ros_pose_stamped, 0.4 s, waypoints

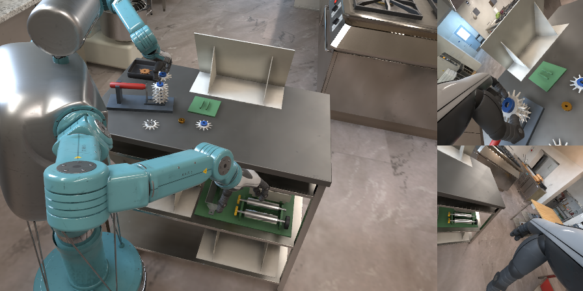R 386 -442 197, 0 0 -100, 100 0 0, 96, tips 15 -12 123, 21 106 124, 4 106 125. L 430 214 179, -2 2 -100, -75 -66 1, 25, tips 15 -20 107, 16 -74 107, 6 -45 63. Base. Camera 2 -919 904, 40 64 -66, 88 -46 9
right_pose: {position: {x: 0.3860, y: -0.4421, z: 0.1970}, orientation: {x: 0.707, y: 0.707, z: 0.001, w: 0.000}}
right_gripper: {position: 0.0960}
right_thumb: {thumb_x: 0.0150, thumb_y: -0.0120, thumb_z: 0.1231}
right_index: {index_x: 0.0212, index_y: 0.1056, index_z: 0.1243}
right_middle: {middle_x: 0.0040, middle_y: 0.1063, middle_z: 0.1253}
left_pose: {position: {x: 0.4297, y: 0.2136, z: 0.1791}, orientation: {x: -0.911, y: 0.413, z: 0.014, w: 0.003}}
left_gripper: {position: 0.0247}
left_thumb: {thumb_x: 0.0154, thumb_y: -0.0198, thumb_z: 0.1066}
left_index: {index_x: 0.0164, index_y: -0.0741, index_z: 0.1070}
left_middle: {middle_x: 0.0062, middle_y: -0.0449, middle_z: 0.0633}
base: {forward: 0.0000, left: 0.0000, turn_left: 0.000}

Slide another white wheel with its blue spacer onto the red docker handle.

right_pose: {position: {x: 0.3860, y: -0.4420, z: 0.1969}, orientation: {x: 0.707, y: 0.707, z: 0.000, w: 0.000}}
left_pose: {position: {x: 0.4431, y: 0.2815, z: 0.1954}, orientation: {x: -0.935, y: 0.353, z: 0.017, w: 0.005}}
left_gripper: {position: 0.0101}
left_thumb: {thumb_x: 0.0169, thumb_y: -0.0296, thumb_z: 0.1036}
left_index: {index_x: 0.0181, index_y: -0.0654, index_z: 0.1043}
left_middle: {middle_x: 0.0062, middle_y: -0.0449, middle_z: 0.0632}
base: {forward: -0.0002, left: 0.0001, turn_left: 0.000}
